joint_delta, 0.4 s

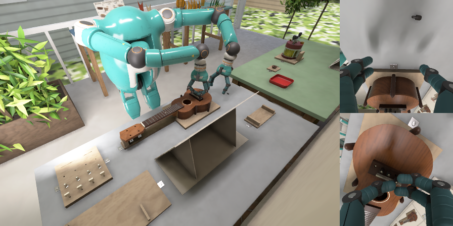R joints 94 -4 -66 53 69 -92 37, 450 171 89, 9 -6 -99, 80 60 4, 0, tips 0 -10 129, 12 9 131, -12 3 128. L joints 63 84 -69 100 -75 62 27, 433 342 58, 2 -30 -95, 100 5 0, 89, tips 0 54 145, 12 -53 147, -12 -53 147. Torso joints 478. Base. Camera 1004 -347 646, -63 37 -68, 54 84 -3

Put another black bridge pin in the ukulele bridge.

R498499499498498502499501t500504498i500493496m500500500 L500500500500500500500499t500500500i500500500m500500500
